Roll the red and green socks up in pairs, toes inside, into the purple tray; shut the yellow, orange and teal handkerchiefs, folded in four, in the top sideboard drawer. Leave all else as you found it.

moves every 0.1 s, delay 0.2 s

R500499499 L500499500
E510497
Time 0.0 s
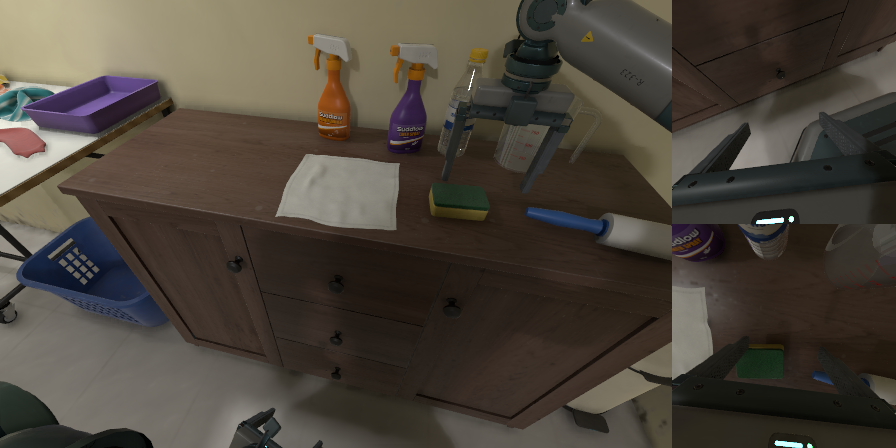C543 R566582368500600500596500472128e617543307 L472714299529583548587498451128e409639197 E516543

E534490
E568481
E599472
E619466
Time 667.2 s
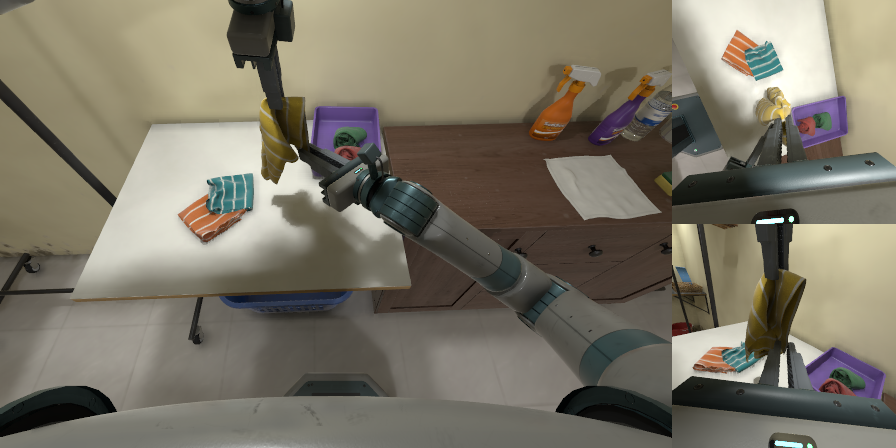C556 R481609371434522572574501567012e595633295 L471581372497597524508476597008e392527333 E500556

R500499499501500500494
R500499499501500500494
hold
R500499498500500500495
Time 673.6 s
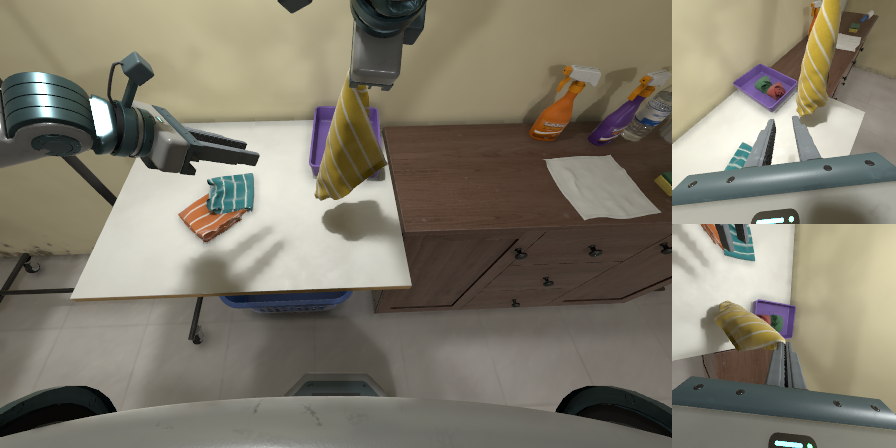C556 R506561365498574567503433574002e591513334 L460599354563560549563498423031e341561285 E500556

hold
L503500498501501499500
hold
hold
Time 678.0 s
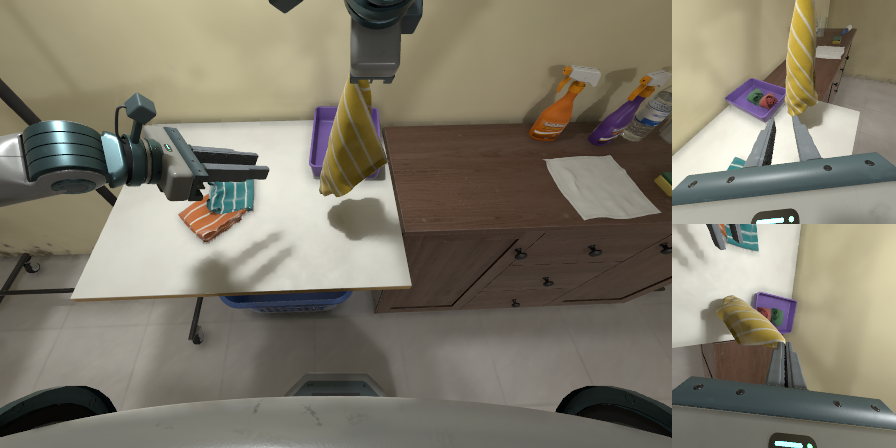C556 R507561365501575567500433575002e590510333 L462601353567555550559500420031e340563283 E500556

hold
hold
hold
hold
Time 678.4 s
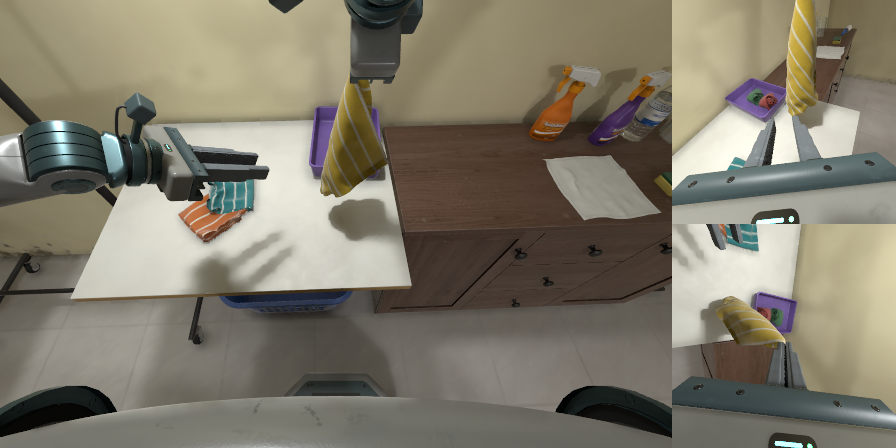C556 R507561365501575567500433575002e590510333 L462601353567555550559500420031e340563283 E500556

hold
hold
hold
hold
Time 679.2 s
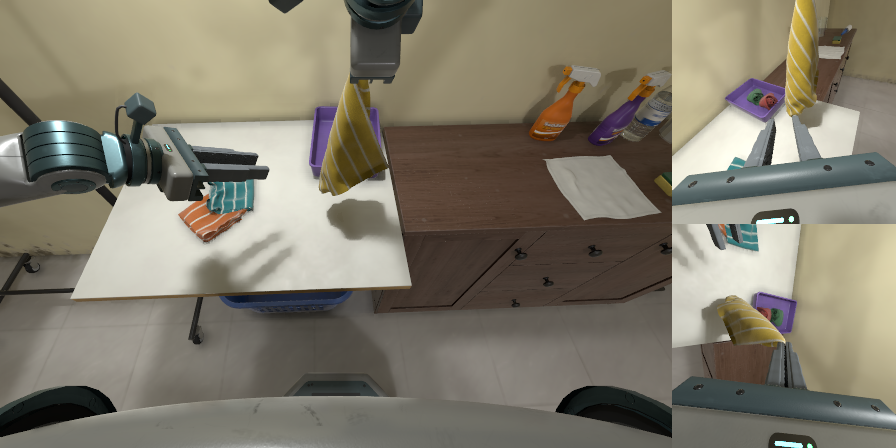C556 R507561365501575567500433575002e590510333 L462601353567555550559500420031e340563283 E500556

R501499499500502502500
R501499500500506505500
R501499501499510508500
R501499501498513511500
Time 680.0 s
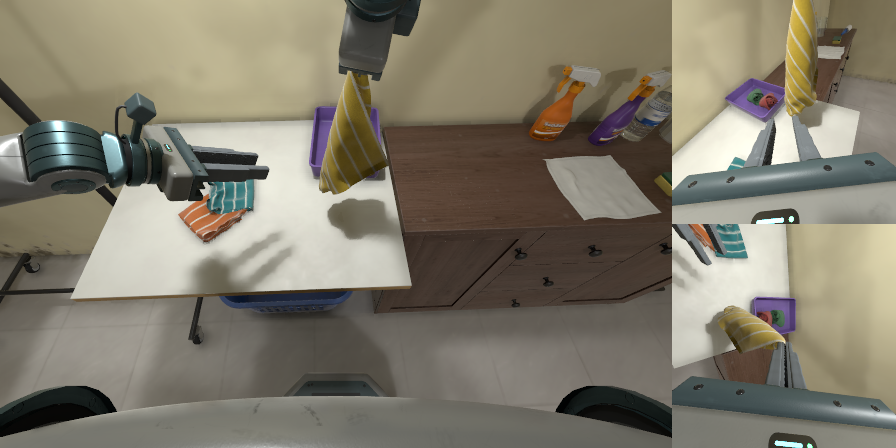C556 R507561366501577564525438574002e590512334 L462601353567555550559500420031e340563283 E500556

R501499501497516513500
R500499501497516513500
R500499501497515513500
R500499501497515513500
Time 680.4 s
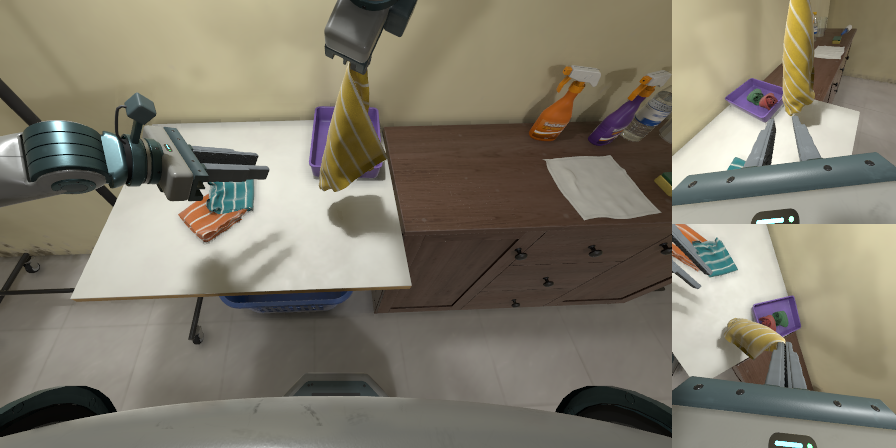C556 R506561366501579561548446569002e590514334 L462601353567555550559500420031e340563283 E500556

R500499501497516513500
R500499501497516513500
R500498501497516513500
R500499502497515513500
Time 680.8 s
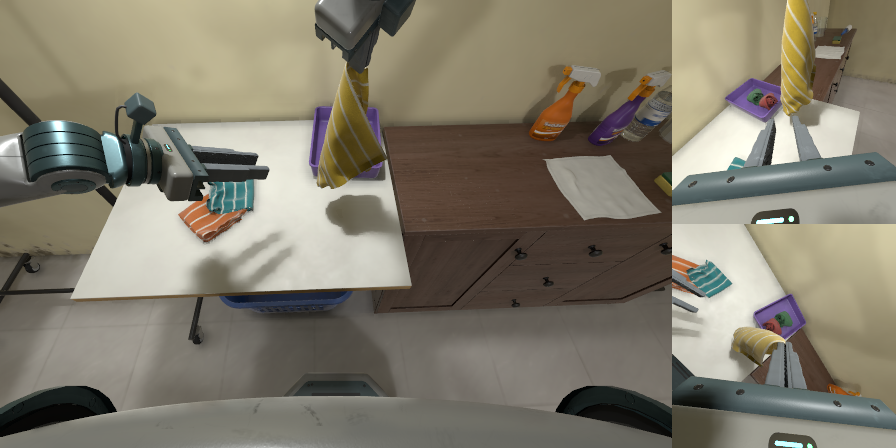C556 R506561367500582558568458560002e590516335 L462601353567555550559500420031e340563283 E500556

R500499502497515513500e503504500
R499499501497515513500
R499498501497516513500
R499499501496516512500
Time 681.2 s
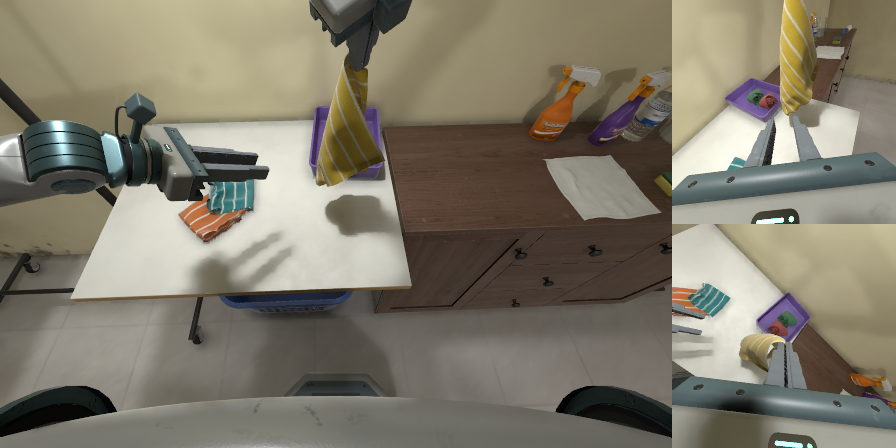C556 R506560368497584555583472547002e591518335 L462601353567555550559500420031e340563283 E500556

R500499502496517511500
R500499502496517510500
R500499501496517510500e498498500
R500499501496517510500e500491497
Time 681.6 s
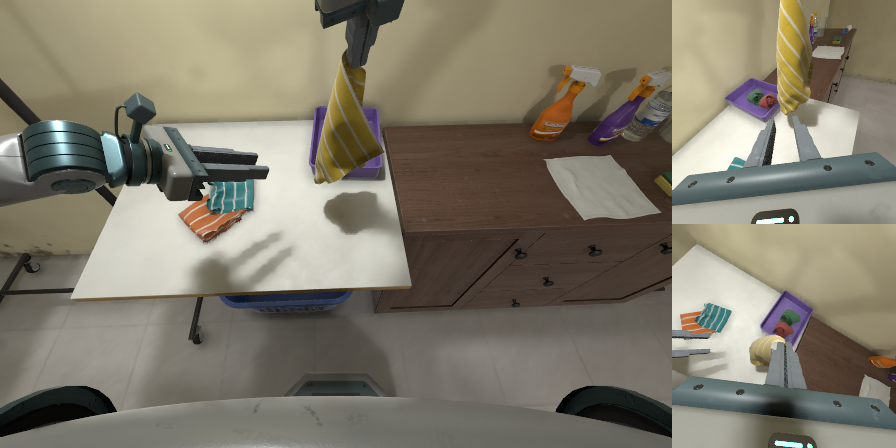C556 R505560369496586551594486530002e591519336 L462601353567555550559500420031e340563283 E500556

R500499501496517510500
R500499501496518510500
R500499501495518510500e498501501
R500499501495517510500
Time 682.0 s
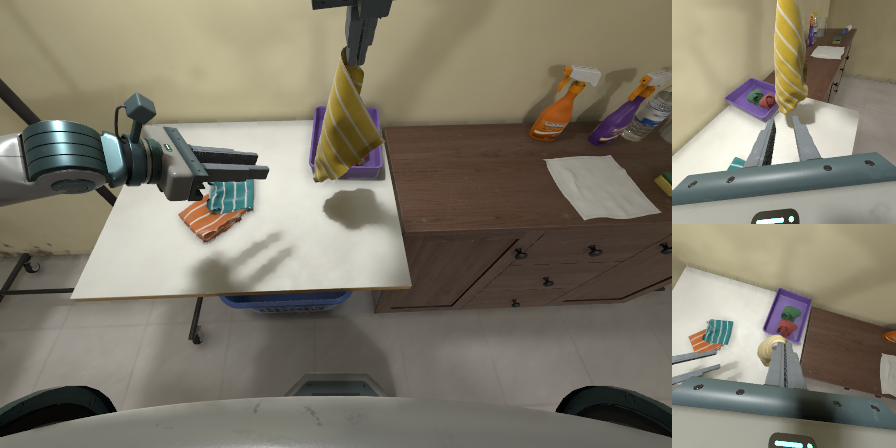C556 R505560370496588548599499510002e590517335 L462600353567555550559500420031e340563283 E500556

R500499502496517510500
R500499501496517510500
R499499501496518510500
R499499501496518510500
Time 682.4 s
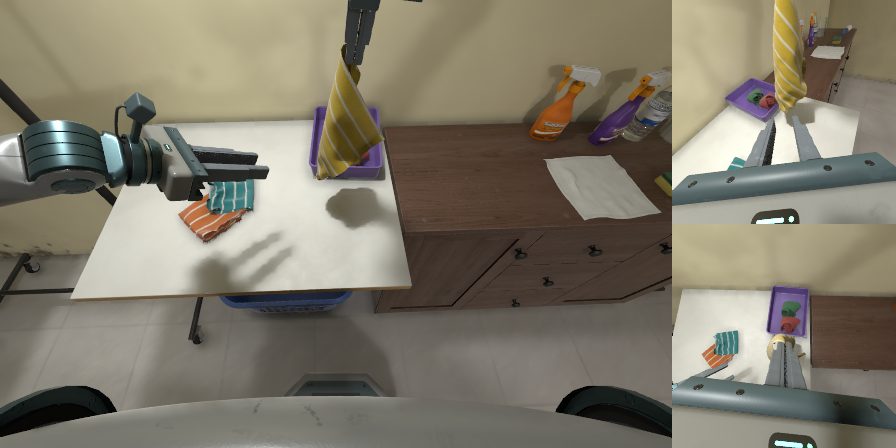C556 R504560371495590543599511489002e590518336 L462601353567555550559500420031e340563283 E500556

R499499501496517510500
R499499502496517510500
R499499502496517510500
R499499502496517510500
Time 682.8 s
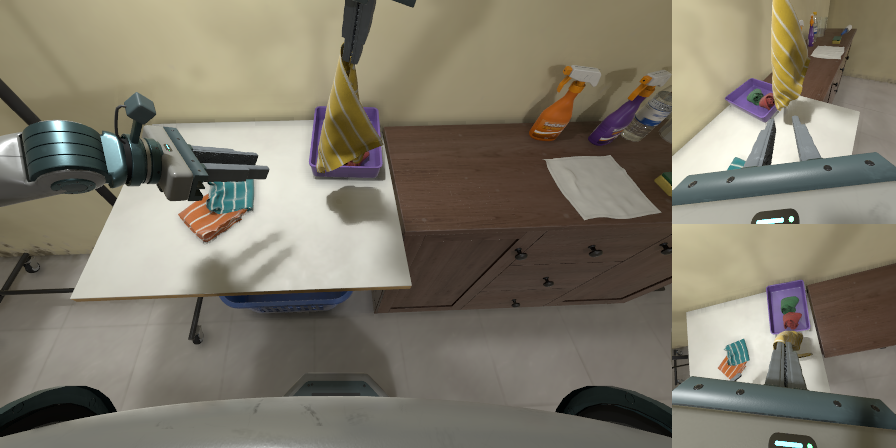C556 R503560372493591540592521467002e590519336 L462600353567555550559500420031e340563283 E500556

R499499501497514508500
R500499501497511507500
R501499500498507504500
R501499499
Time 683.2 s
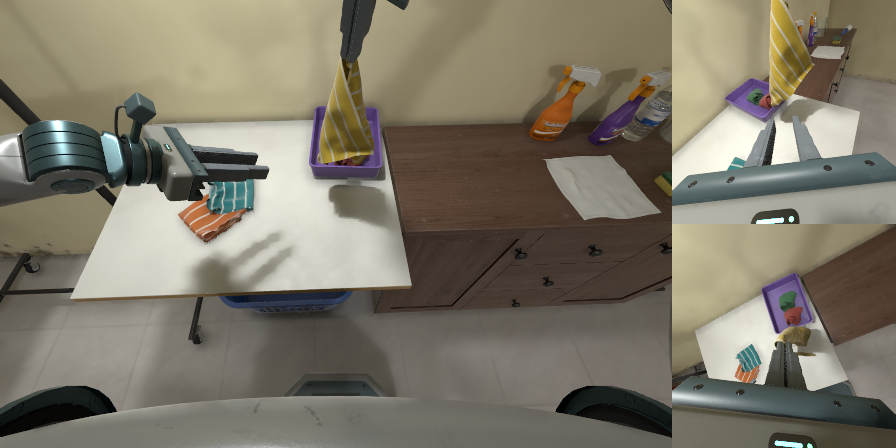C556 R503560373491592537582528450002e590521337 L462600353567555550559500420031e340563283 E500556

hold
hold
hold
hold
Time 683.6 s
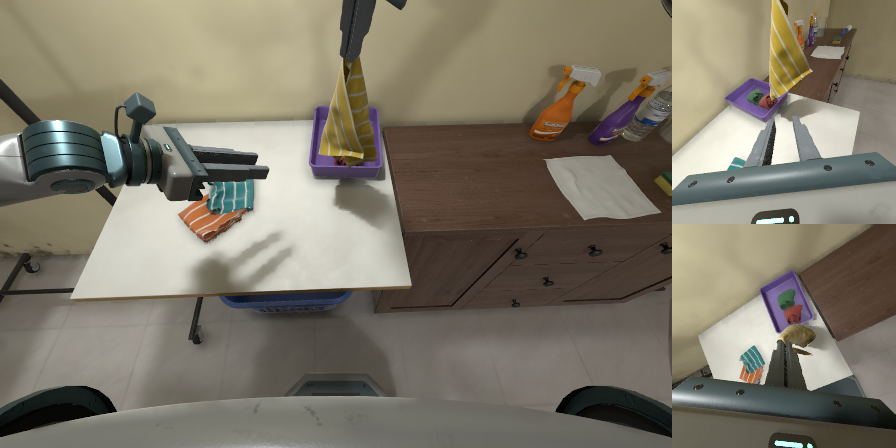C556 R503560373491593537580529448002e590521337 L462600352567555550559500420031e340563283 E500556

hold
hold
hold
hold
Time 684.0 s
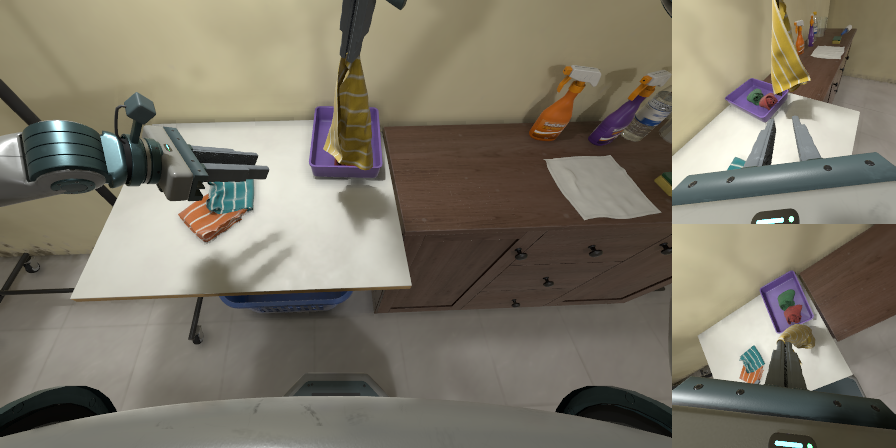C556 R503560373491593537580529448002e590521337 L462600353567555550559500420031e340563283 E500556

hold
hold
hold
hold
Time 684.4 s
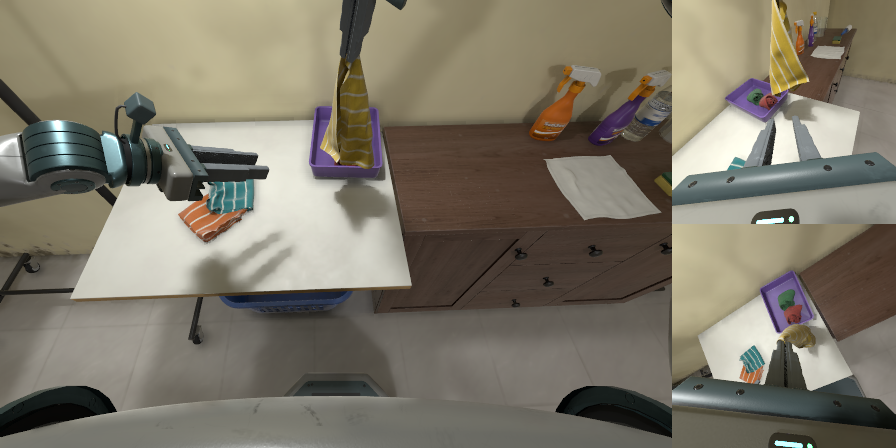C556 R503560373491593537580529448002e590521337 L462600353567555550559500420031e340563283 E500556

hold
hold
hold
hold
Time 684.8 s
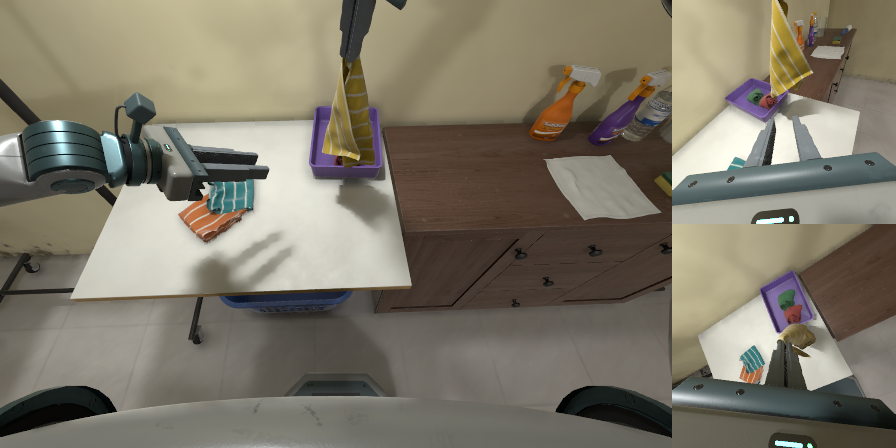C556 R503560373491593537580529448002e590521337 L462600353567555550559500420031e340563283 E500556

hold
hold
hold
hold
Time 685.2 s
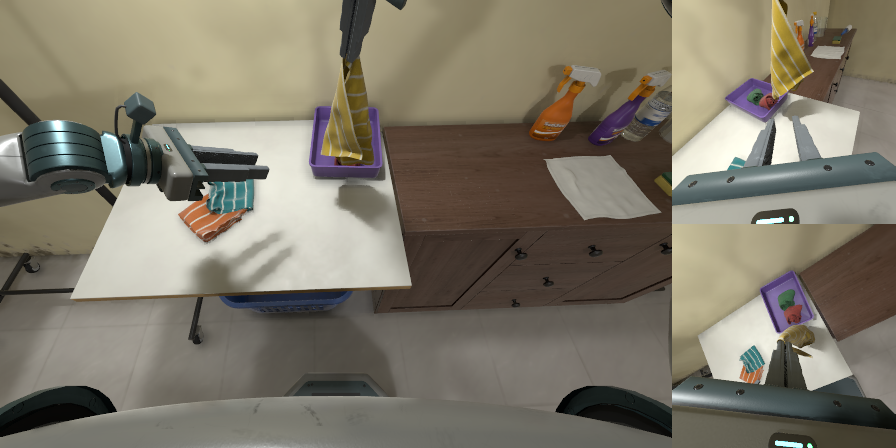C556 R503560373491593537580529448002e590521337 L462600353567555550559500420031e340563283 E500556

hold
hold
hold
hold
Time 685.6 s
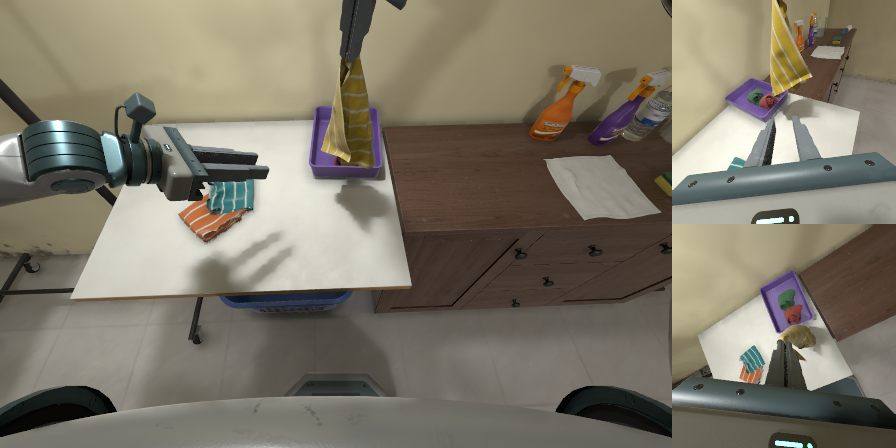C556 R503560373491593537580529448002e590521337 L462600353567555550559500420031e340563283 E500556

hold
hold
hold
hold
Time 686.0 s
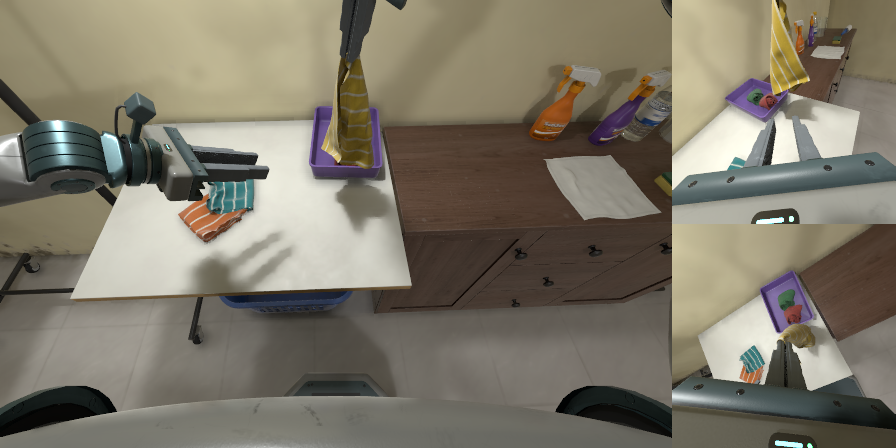C556 R503560373491593537580529448002e590521337 L462600353567555550559500420031e340563283 E500556

hold
hold
hold
hold
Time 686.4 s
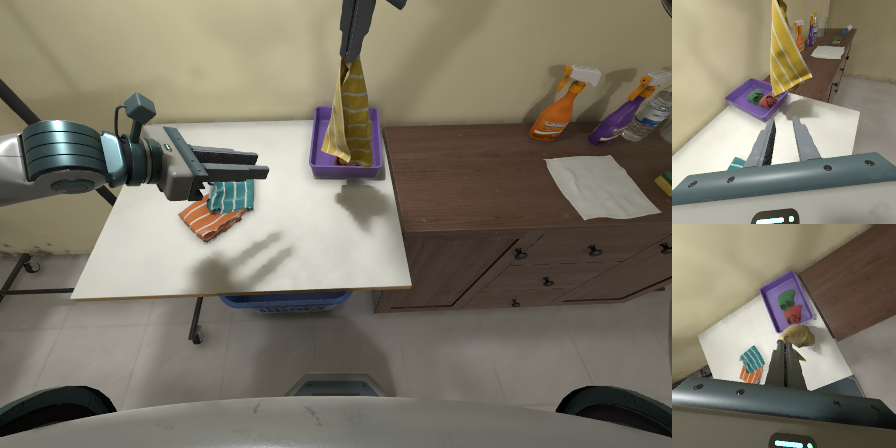C556 R503560373491593537580529448002e590521337 L462600353567555550559500420031e340563283 E500556

hold
hold
hold
hold
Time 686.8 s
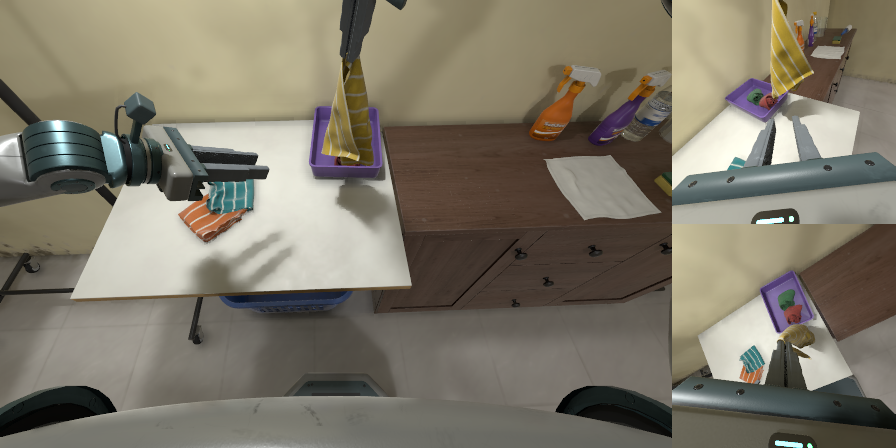C556 R503560373491593537580529448002e590521337 L462600353567555550559500420031e340563283 E500556

hold
hold
hold
hold
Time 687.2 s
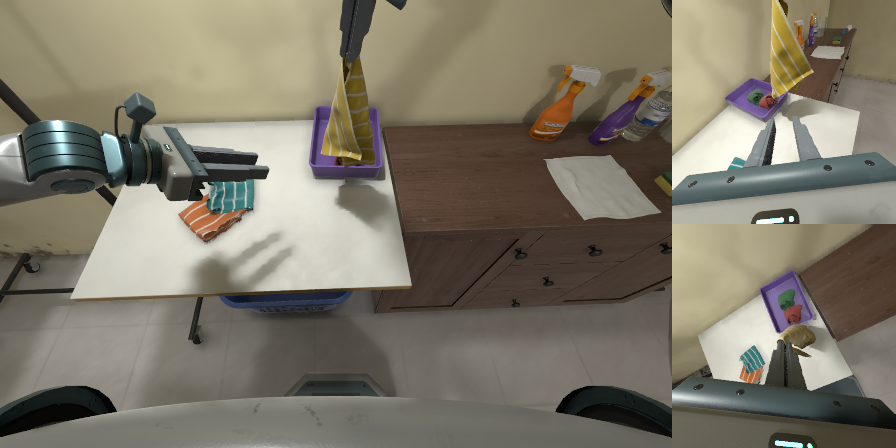C556 R503560373491593537580529448002e590521337 L462600353567555550559500420031e340563283 E500556

hold
hold
hold
hold
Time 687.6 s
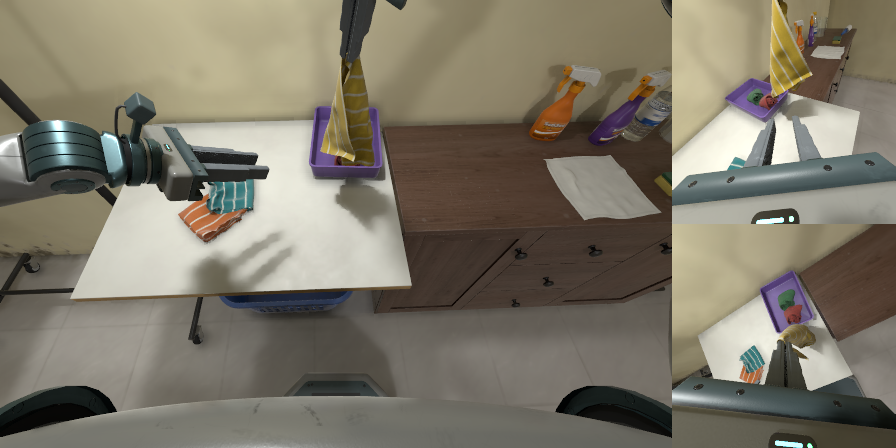C556 R503560373491593537580529448002e590521337 L462600353567555550559500420031e340563283 E500556

hold
hold
hold
hold
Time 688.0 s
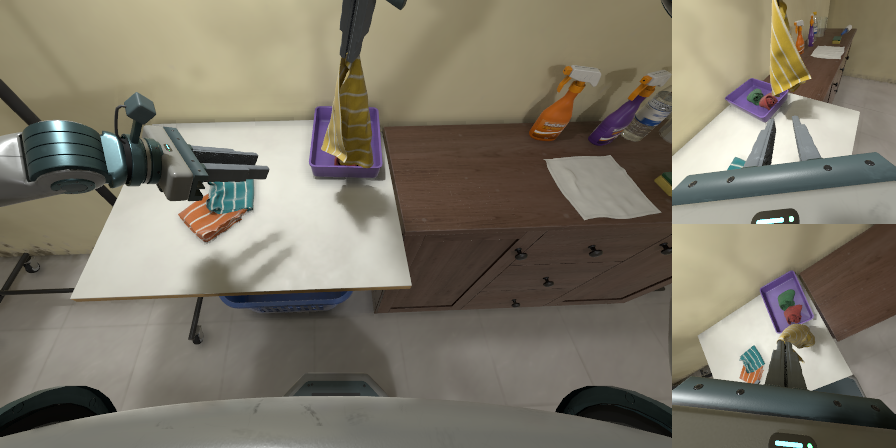C556 R503560373491593537580529448002e590521337 L462600353567555550559500420031e340563283 E500556

hold
hold
hold
hold
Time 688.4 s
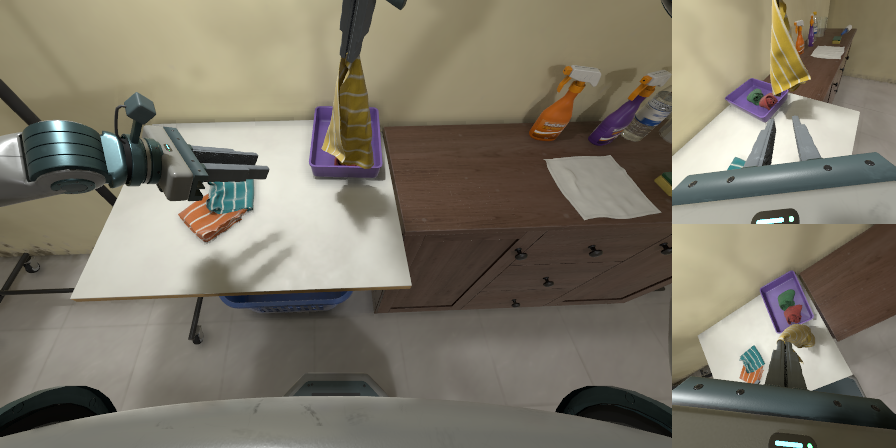C556 R503560373491593537580529448002e590521337 L462600353567555550559500420031e340563283 E500556

hold
hold
hold
hold
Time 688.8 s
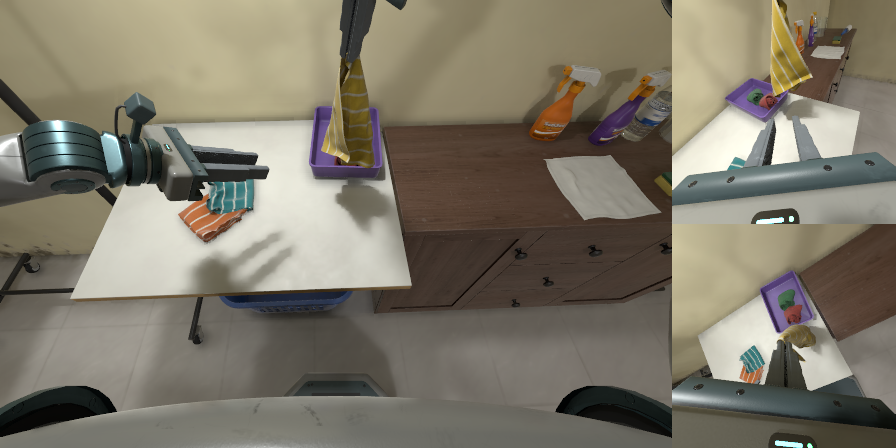C556 R503560373491593537580529448002e590521337 L462600353567555550559500420031e340563283 E500556

hold
hold
hold
hold
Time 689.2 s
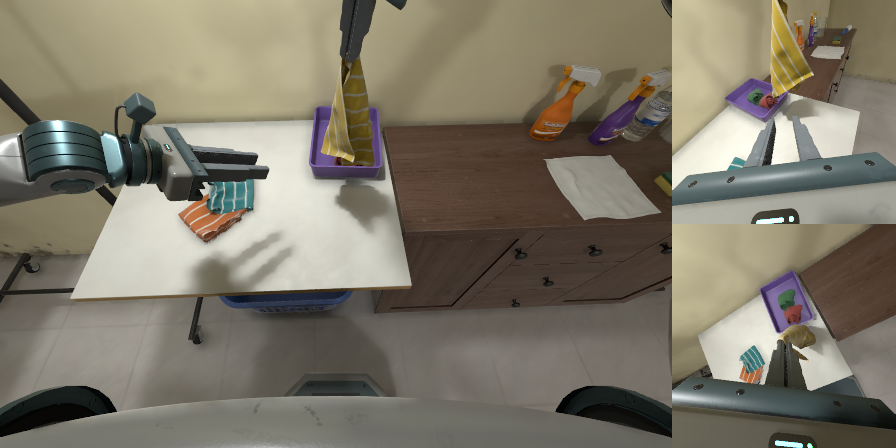C556 R503560373491593537580529448002e590521337 L462600353567555550559500420031e340563283 E500556

hold
hold
hold
hold
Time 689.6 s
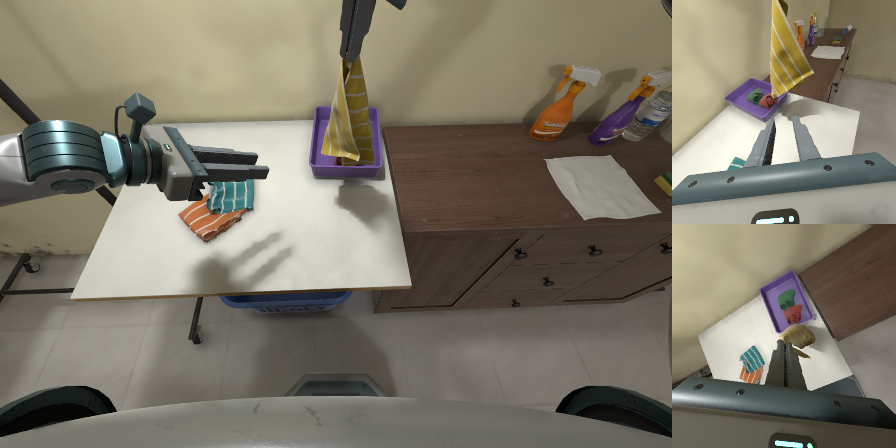C556 R503560373491593537580529448002e590521337 L462600353567555550559500420031e340563283 E500556

hold
R498499499500501501500 L500499501501499500500
R494499500500503502500 L500499503501498499500
R489499502500505503500e490496502 L499499505502496498500
R485498503500507503500e486496503 L498500507503495497500
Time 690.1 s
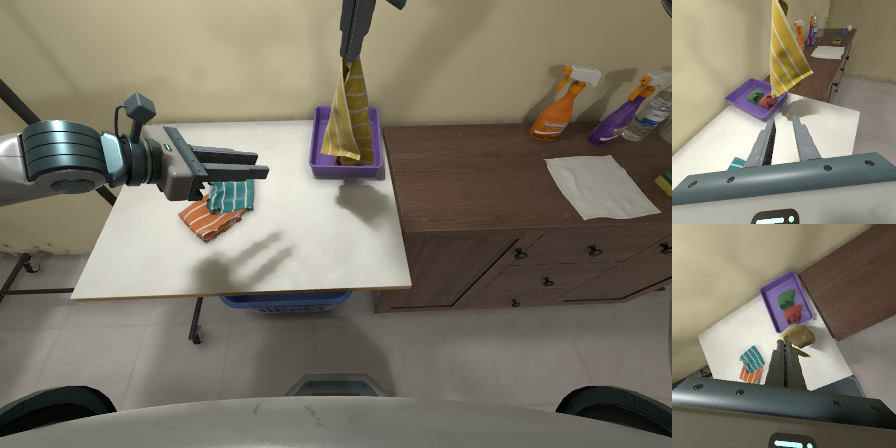C556 R502560373490593536580529447002e589521337 L462600353567555550560500420031e340563283 E500556

R484498504500508503500 L498500508504495497500
R483498505500508504500 L498500508505495497504
R483498506500508504500 L498499509505494497500
R483499506500508505500 L498499509504494497497
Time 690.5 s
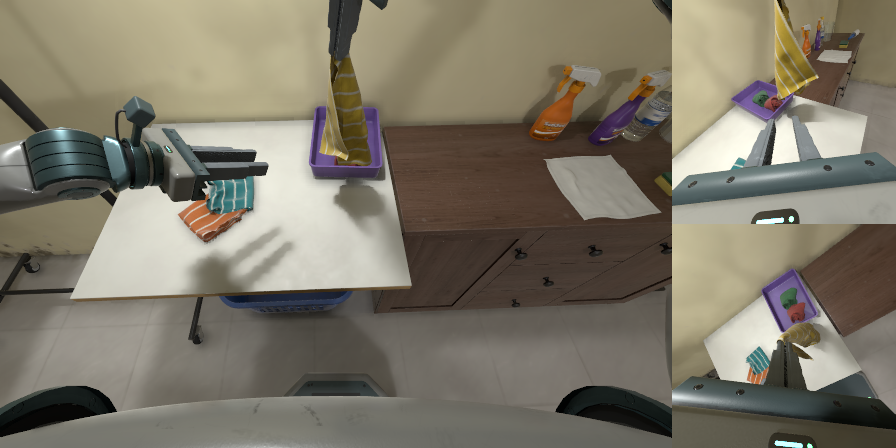C556 R497560374490592537574531441002e584519338 L461601356566550556564501423031e340566282 E500556

R483499506500508505500 L498499509504494497500
R484499507500509505500 L498499509504495497500
R484498508500509505500 L498500509504495497500
R484498508500509504500 L498500509504494497500
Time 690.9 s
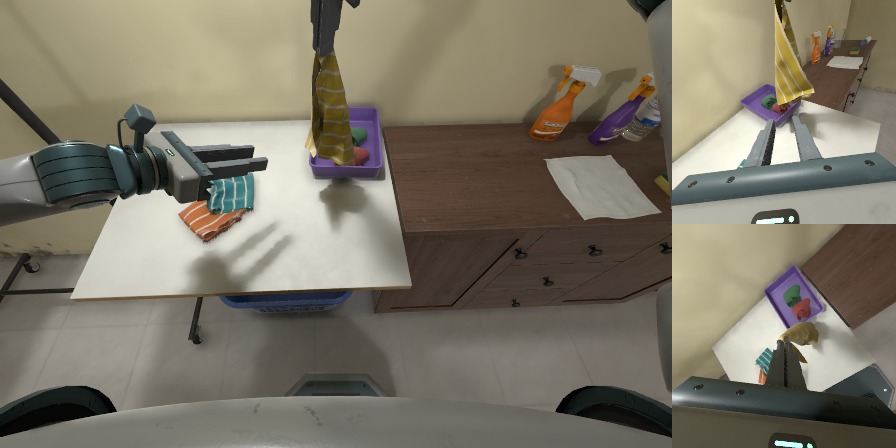C556 R490560377489592537566535434002e578520339 L460601359564545563569502428032e341570281 E500556

R484498509500509504500 L498499509505494497500
R485499510500509505500 L498499508505494497504
R486499511500509505500 L497499509504495497500
R486499511500510505500 L497500509504495497500
